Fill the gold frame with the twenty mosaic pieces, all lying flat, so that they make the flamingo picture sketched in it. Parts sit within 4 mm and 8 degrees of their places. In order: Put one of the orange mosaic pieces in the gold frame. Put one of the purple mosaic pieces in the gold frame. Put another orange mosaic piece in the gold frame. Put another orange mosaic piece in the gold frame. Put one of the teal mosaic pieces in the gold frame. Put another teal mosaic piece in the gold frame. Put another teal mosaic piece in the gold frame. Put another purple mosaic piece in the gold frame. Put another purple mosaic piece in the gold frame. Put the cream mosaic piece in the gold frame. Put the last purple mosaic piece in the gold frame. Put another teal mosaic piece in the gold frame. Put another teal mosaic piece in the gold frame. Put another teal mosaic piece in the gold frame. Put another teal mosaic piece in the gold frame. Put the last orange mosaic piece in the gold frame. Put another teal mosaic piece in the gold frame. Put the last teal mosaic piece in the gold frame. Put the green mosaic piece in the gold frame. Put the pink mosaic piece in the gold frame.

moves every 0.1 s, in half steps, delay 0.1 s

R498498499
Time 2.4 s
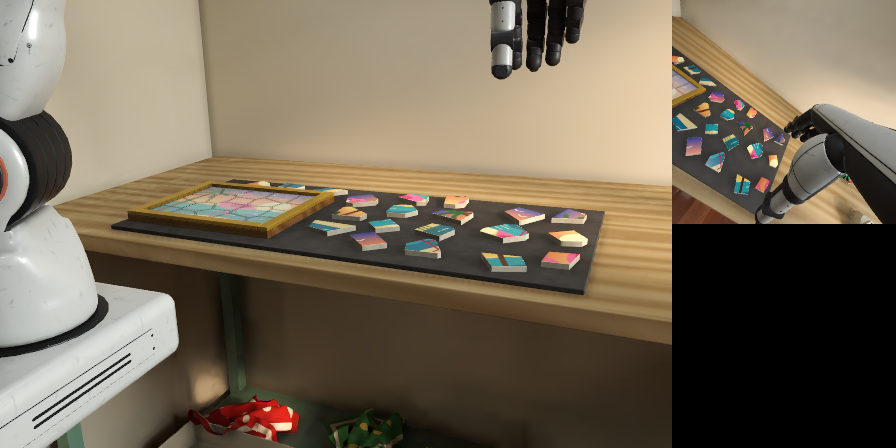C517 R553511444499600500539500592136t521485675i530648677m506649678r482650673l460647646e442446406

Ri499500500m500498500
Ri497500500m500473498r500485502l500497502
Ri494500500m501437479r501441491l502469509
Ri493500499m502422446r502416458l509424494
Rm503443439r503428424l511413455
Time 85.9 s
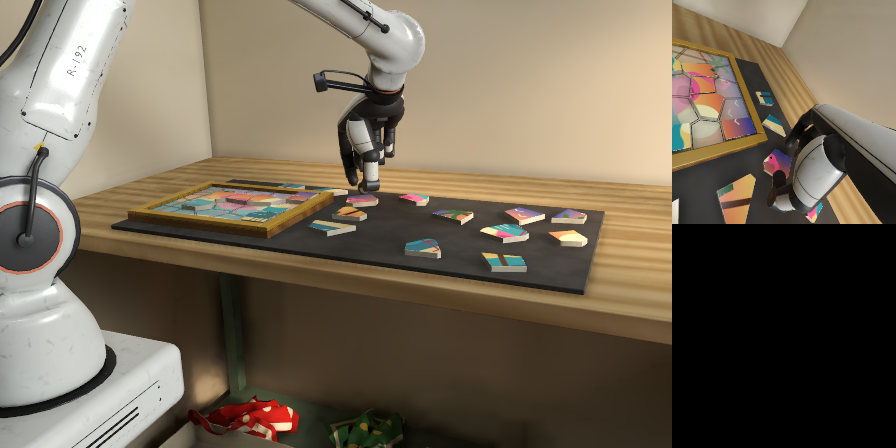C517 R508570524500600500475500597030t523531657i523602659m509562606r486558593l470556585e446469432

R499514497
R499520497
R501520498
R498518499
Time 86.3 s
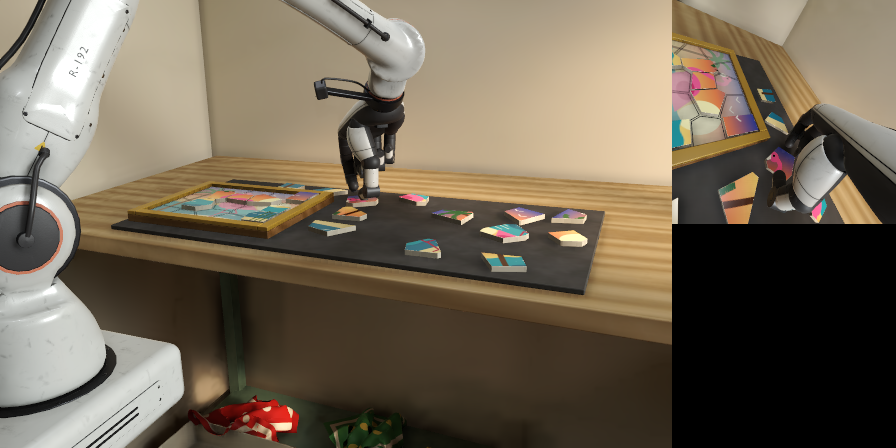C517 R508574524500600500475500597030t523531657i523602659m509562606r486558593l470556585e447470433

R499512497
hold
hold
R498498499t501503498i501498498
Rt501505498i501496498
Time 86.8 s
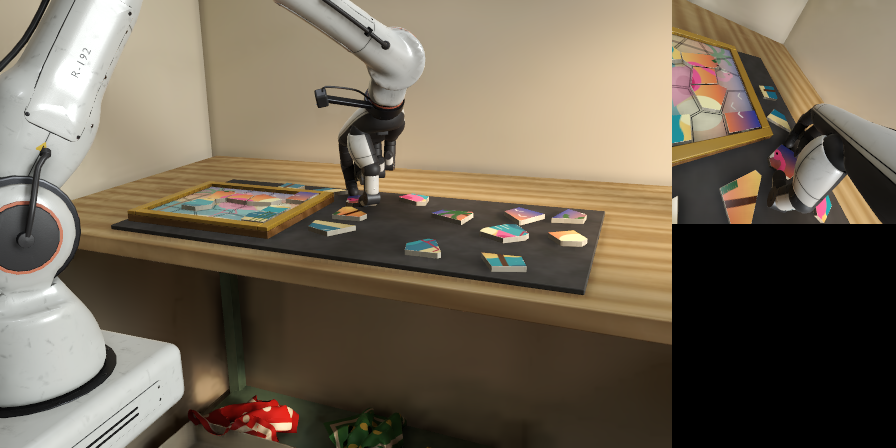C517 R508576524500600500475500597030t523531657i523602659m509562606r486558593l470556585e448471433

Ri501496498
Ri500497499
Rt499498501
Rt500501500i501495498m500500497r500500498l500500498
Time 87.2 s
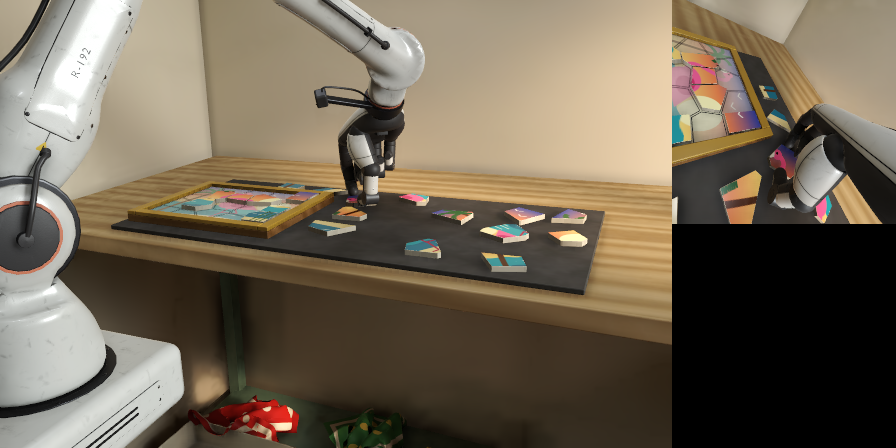C517 R508576524500600500475500597025t524534655i524599657m509562606r486558593l470556585e448471433

Rt500504499i501493497m500499495r500500496l501500496
Rt500503499i501496498r500500496
Rt501506497i501493498m500500495r500500496l501501496
Rt501507497m500500495r500500496l500501496
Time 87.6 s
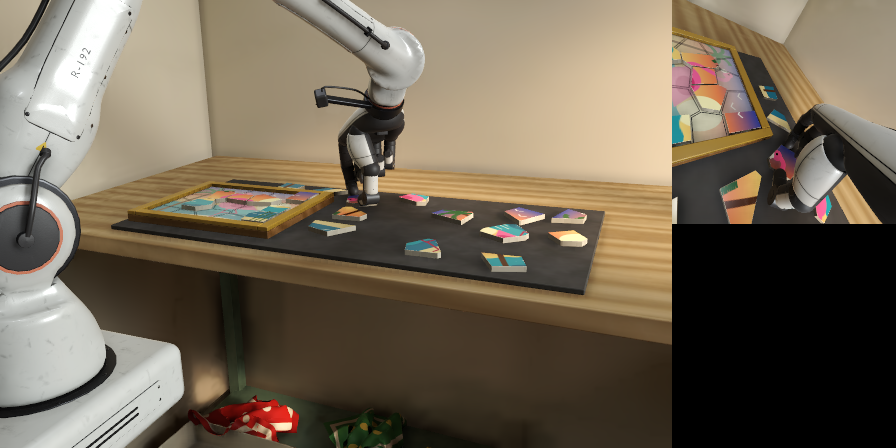C517 R508576524500600500475500597025t523533656i524598656m509561601r486557590l470556581e448471433

Rt501508497i501492498r500500496
Rm500500496r500501496l500501497
Rt500509497i501491497m500500496r499501496l500501497
R499496497
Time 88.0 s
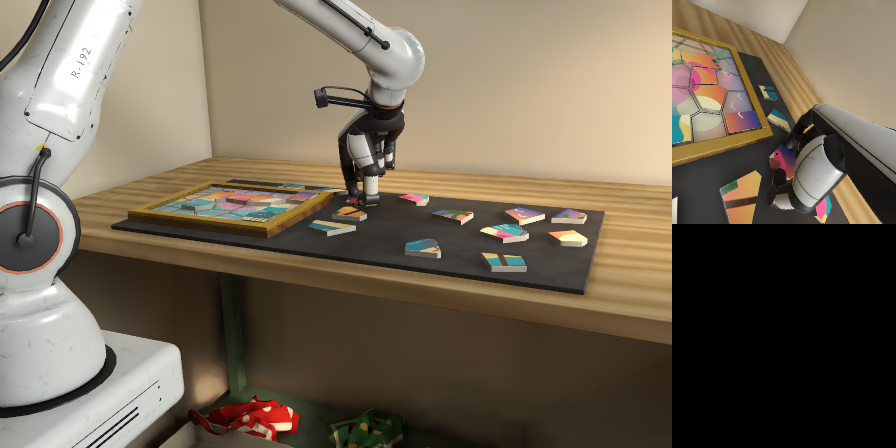C517 R508576524500600500475500597025t524533655i524597656m509561596r486557585l470557577e448471433

R499482497m500501497r499501497l500501497
R498468499500502500500
R488462501500506500500m500501497r500502498l500501498
R472466503500510500500m500502498r500502498
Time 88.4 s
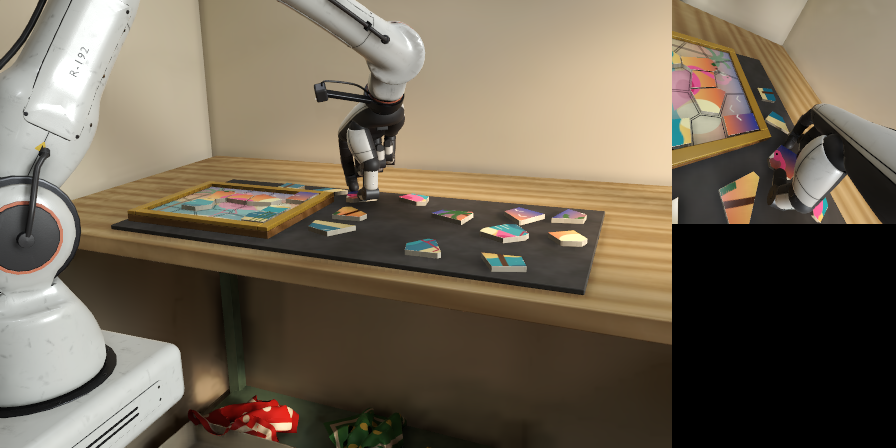C517 R508573524500600500476500597025t524533655i524597656m509562592r486559582l469558574e447470433

R448480507500520500500
R426490512500530500500
R407498515500538500500
R398498515501542498500
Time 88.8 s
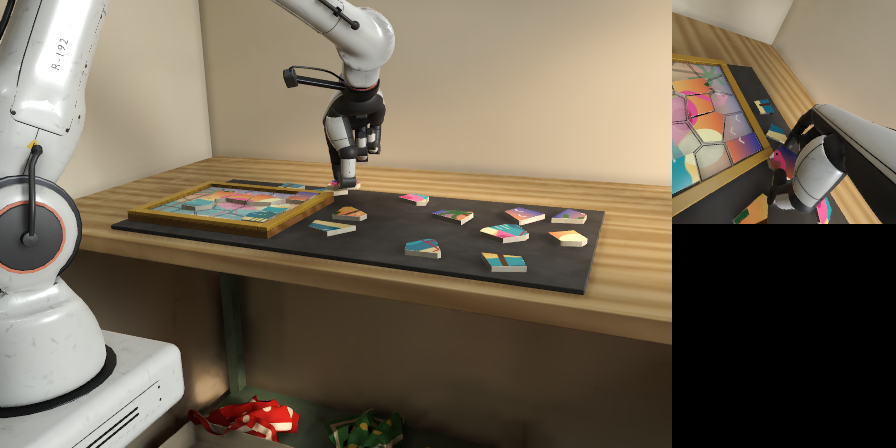C517 R498569526500600500490500600026t524533655i524597656m509564590r486560580l469559573e437465428

R407496515501536498500
R424494512500530500500
R439496509500526500500
R440496510500524500500
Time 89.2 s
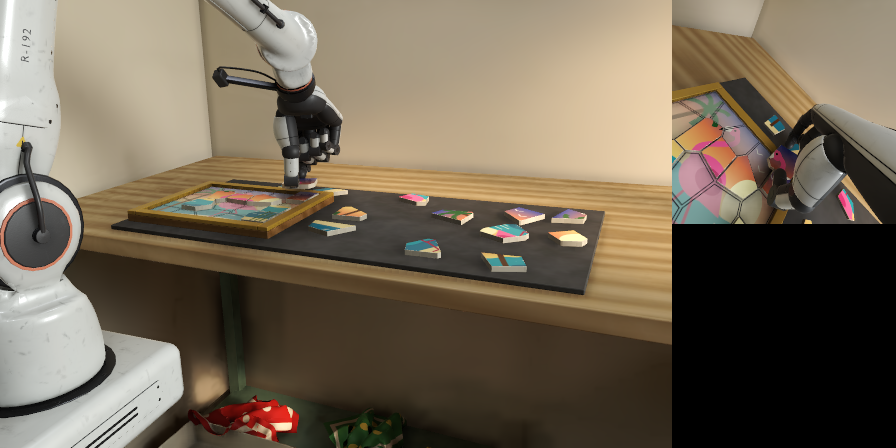C517 R479568530500600500518500598026t524533655i524597656m509564590r486560580l469559573e423460420

R445496510500522500500
R453496507500520500500
R458496505500516500500
R458496505501516503500
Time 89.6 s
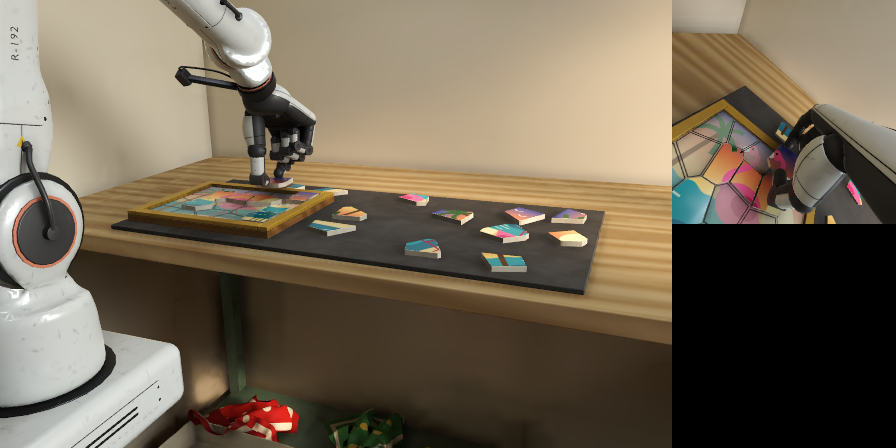C517 R467568532501600500534500594026t524533655i524597656m509564590r486560580l469559573e418459416

R463500505501516503500
R469506506500514500500
R480506504
hold
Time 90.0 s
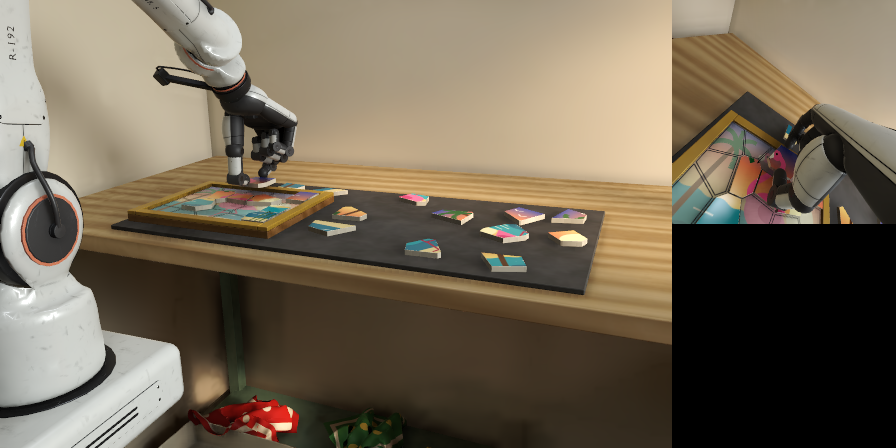C517 R459568533501600500545500589026t524533655i524597656m509564590r486560580l469559573e416459414

R501498498
hold
hold
R501498498500502500500
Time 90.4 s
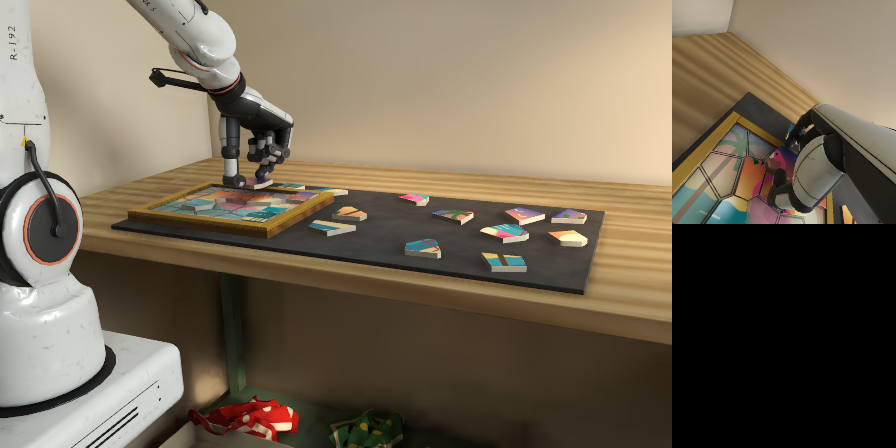C517 R458569533501600500545500589026t524533655i524597656m509564590r486560580l469559573e416459414

R501500498
R499504497
R499508497
R501510498
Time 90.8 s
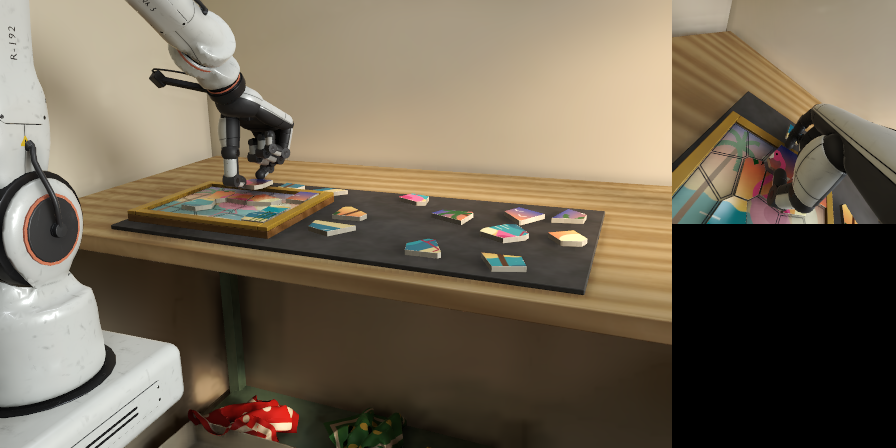C517 R458569533501600500546500589026t524533655i524597656m509564590r486560580l469559573e416459414

R501510498
R501506498
R501504498t500506498i501494498m500500499
Rt500501500i500498500m500500499
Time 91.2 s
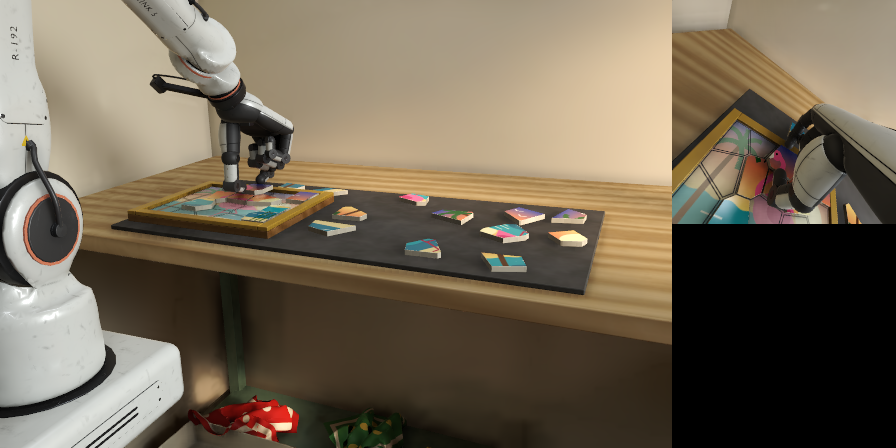C517 R458571533501600500546500589026t524533655i524597656m509564590r486560580l469559573e416459415

Rt500499500i500501500m500500501
Rt500498500i500502500m500500501
Rt500497500i500503500
Rt500499500m500499505r500498503l501498503
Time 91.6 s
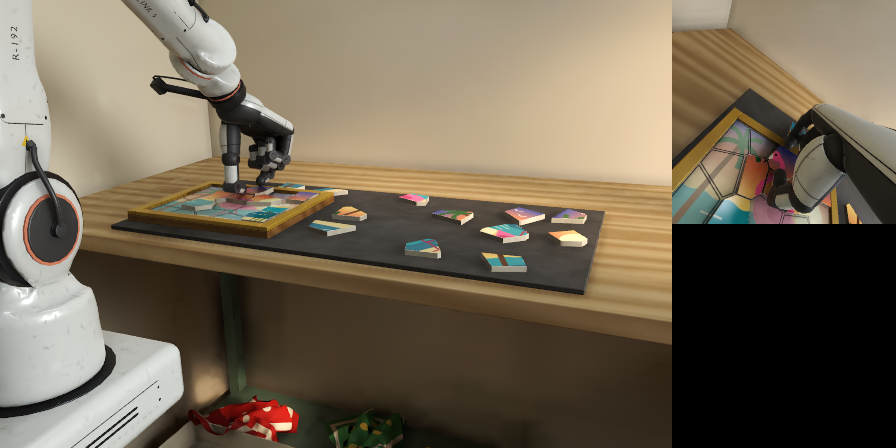C517 R458572533501600500546500589027t524532655i524598657m509564590r486560580l469559573e416459416

Rt500501500m500499508r500499505l500499505
Rm500500508r500499505l501496506
Rm500500508r500498509l501498507
Rm500499507r500498507l500500504
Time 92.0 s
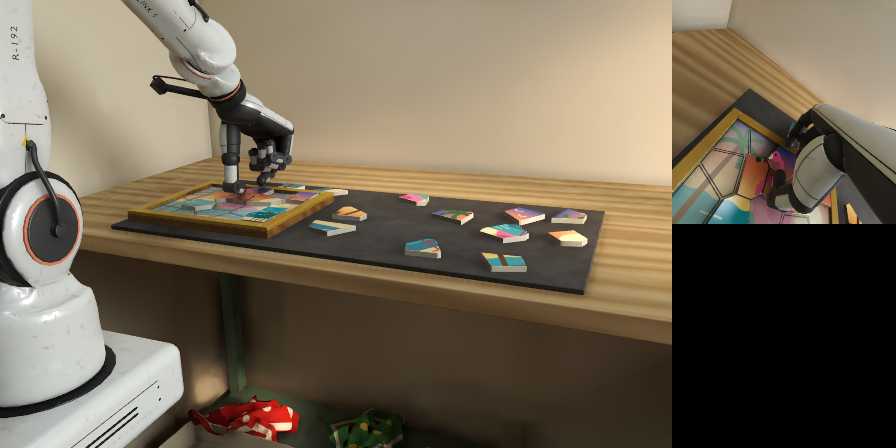C517 R458572533501600500546500589028t523532655i524600657m509563597r486559585l469557577e416459415

Rm500499506r500499507l501500505
Rr500500503
Rr500500502l501500502
Rl500500501
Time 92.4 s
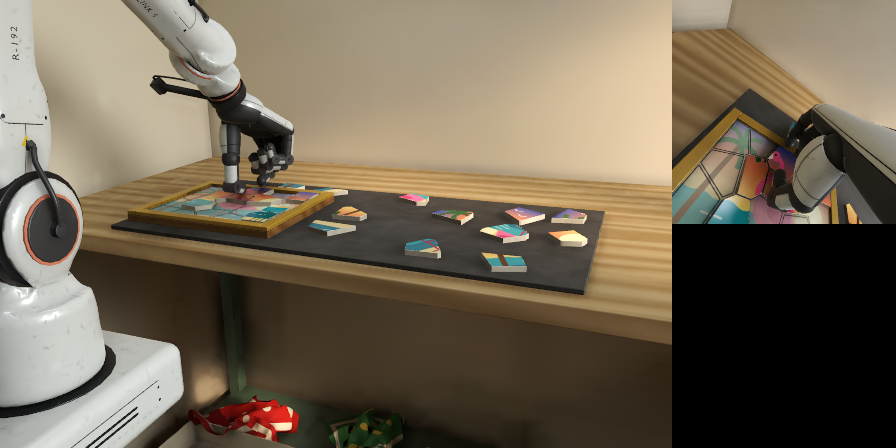C517 R458572533501600500546500589028t523532655i524600657m509562605r486557593l470555584e416459415

hold
hold
R503500499
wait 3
R499490497
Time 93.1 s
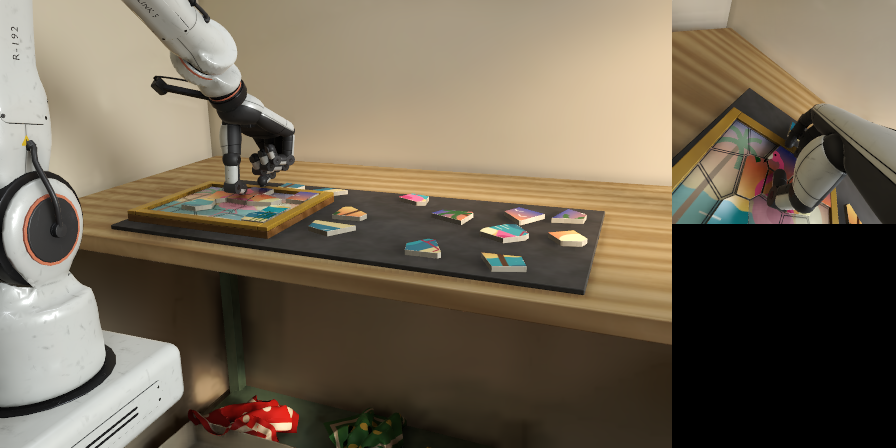C517 R459572533501600500546500589028t523532655i524600657m509562605r486557594l469555584e417459416

R501482498
R512480497
R528486491t499499501i499502501
R552490482t499498503i499503504
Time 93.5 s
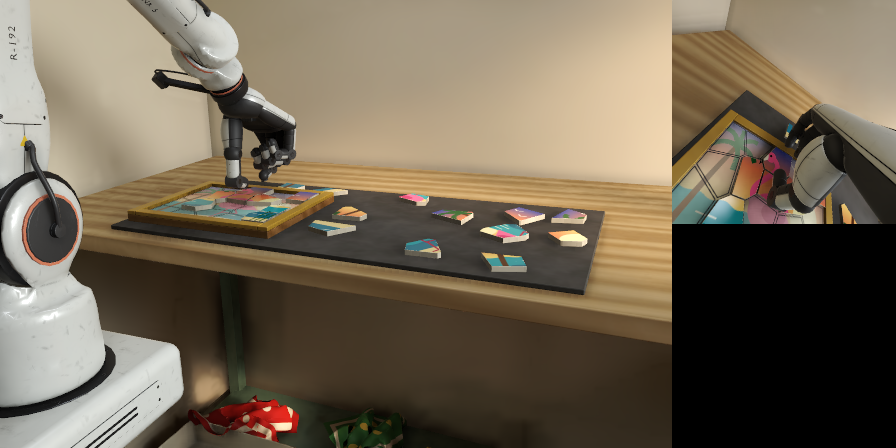C517 R460569533501600500546500589028t523532655i524600657m509562605r486557594l469555584e416459415

R575496475
R603500468500498500500t499498503
R620500463500496500500
R626498461501496498500
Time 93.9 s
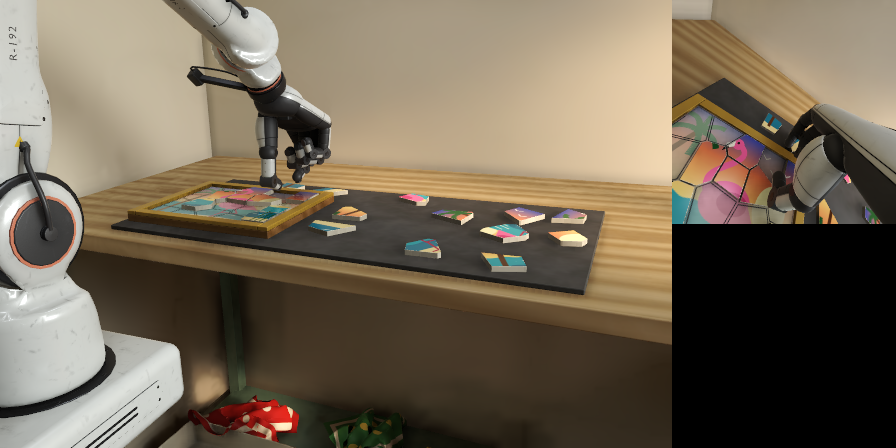C517 R479568527500600500545500589032t522530659i523603661m509562605r486557594l469555584e419459415

R626498461
R624498460501498498500
R624498460499496497500
R624496460499496497500
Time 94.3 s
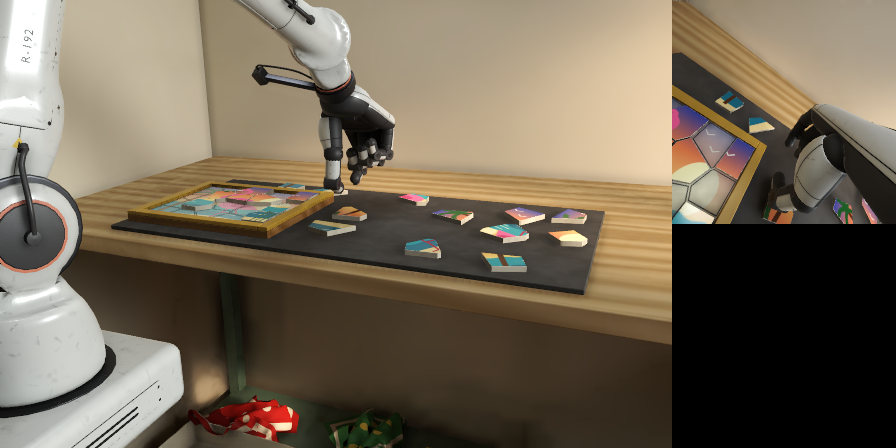C517 R506568519500600500543500590032t522529659i523603661m509562605r486557594l469555584e427461420

R624496460
R624498460501498498500
R623498462500496500500
R623498462
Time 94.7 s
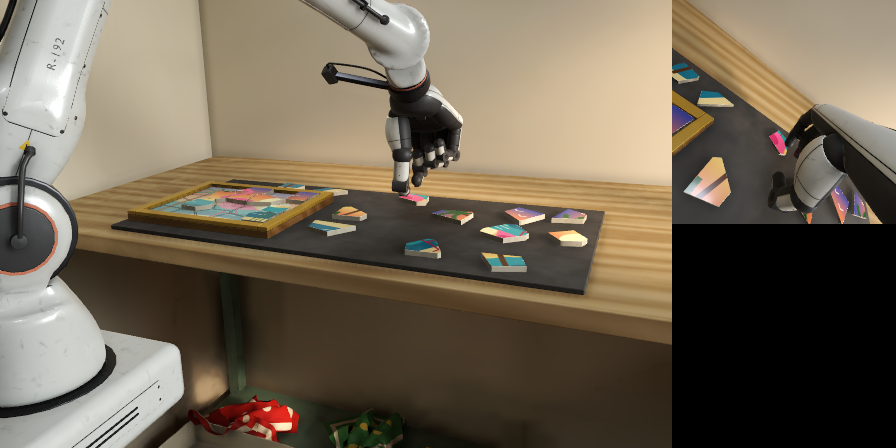C517 R533568510500600500540500592032t522529659i523603661m509562605r486557594l469555584e442465425

R623498462499498497500
R621500461
R623500462501498498500
R619500462501496498500
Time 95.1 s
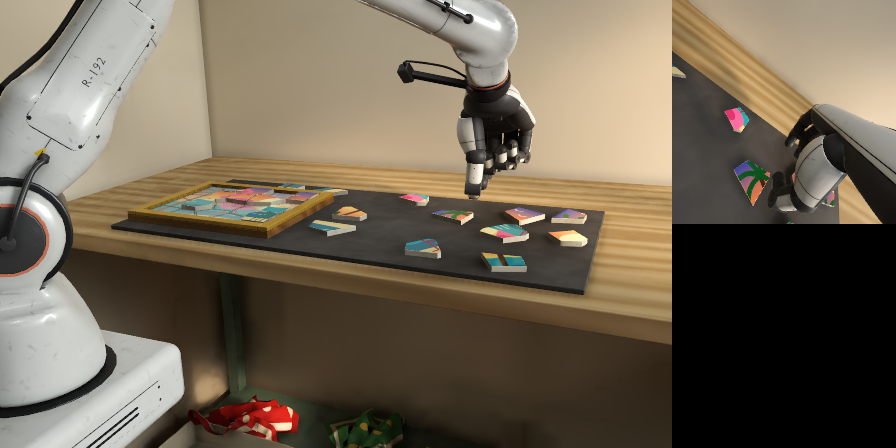C517 R560568502499600499538501592032t522529659i523603661m509562605r486557594l469555584e460475427

R616500463
R605498467
R588498472501498498500
R561502482
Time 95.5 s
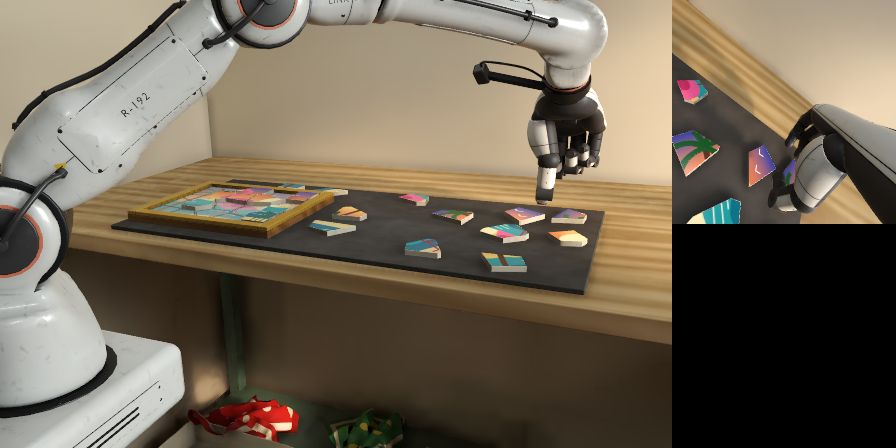C517 R584568494499600499536501593032t522529659i523603661m509562605r486557594l469555584e478492428

R538506489
R515502496
hold
hold
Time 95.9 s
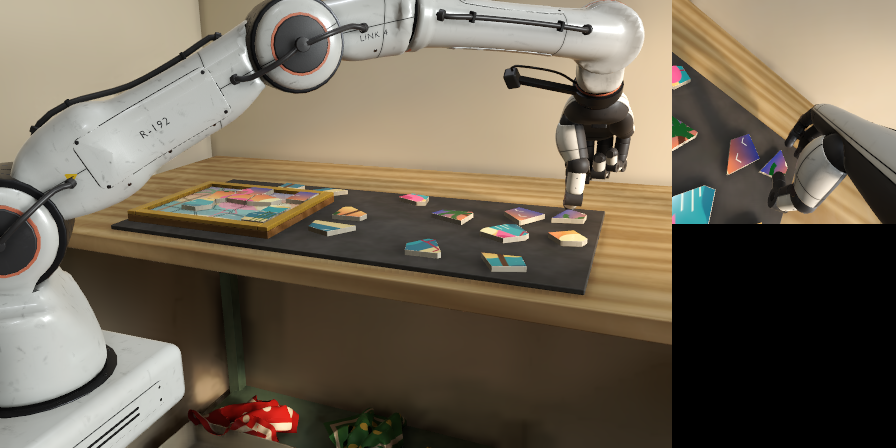C517 R592570492499600500536501593032t522529659i523603661m509562605r486557594l469555584e487504428

hold
R500496500501500498500
hold
R498500499
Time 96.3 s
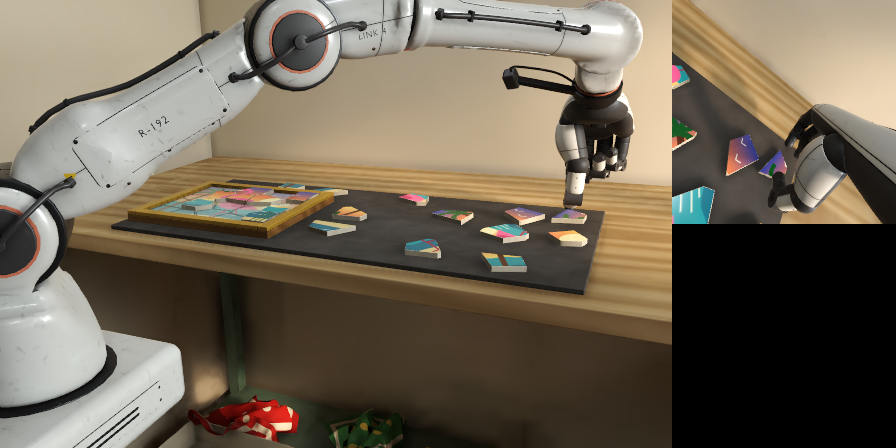C517 R592570492500600500536500593032t522529659i523603661m509562605r486557594l469555584e486503428

R497508501
R497516501
R498520499
R496518498
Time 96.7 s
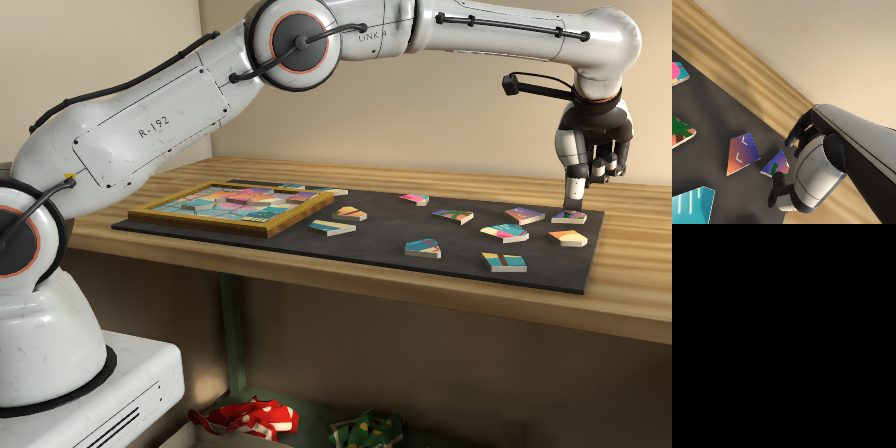C517 R592572492500600500536500593032t522529659i523603661m509562605r486557594l469555584e486503428

R496512498
R498506499
hold
hold
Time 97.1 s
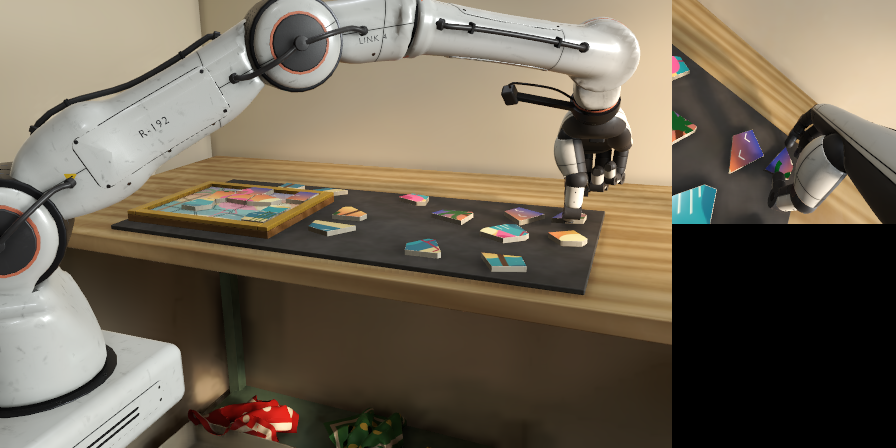C517 R592575492500600500536500593032t522529659i523603661m509562605r486557594l469555584e487503428

Rt501501499i501498496
Ri501495496
hold
Ri500496499
Rt500503500i500499500
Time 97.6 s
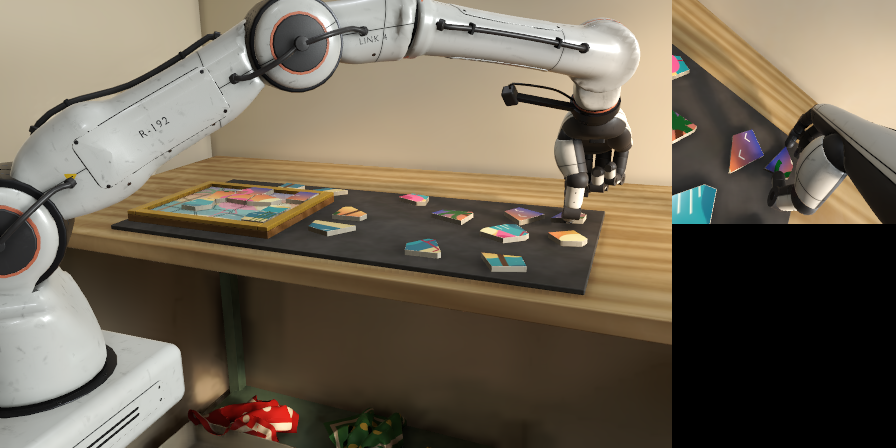C517 R592575492500600500536500593030t523530658i523600657m509562605r486557594l469555584e487504428

Rt500507499i500497499m500500496r500501496l501501497
Rt500511498i501494498r500500496l501501496
Rm500500495r500500496
Rt501508498i501493497m500500495r500500496l501501496
